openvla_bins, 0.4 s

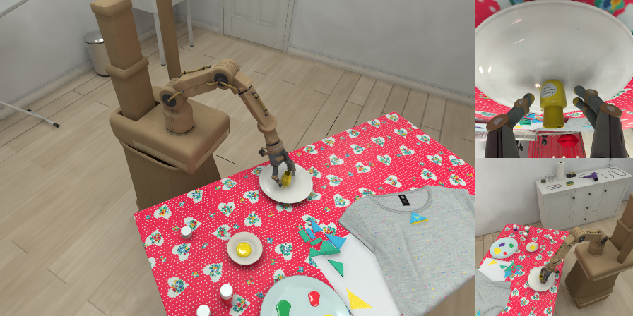R 177 74 1092, 35 83 43, 66 -54 52, 55, tips 0 -35 122, 10 34 123, -10 34 123. Camera 879, 2 -68 -73

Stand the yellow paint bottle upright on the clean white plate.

113 87 103 128 128 128 132 128 128 128 128 128 128 128 128 128
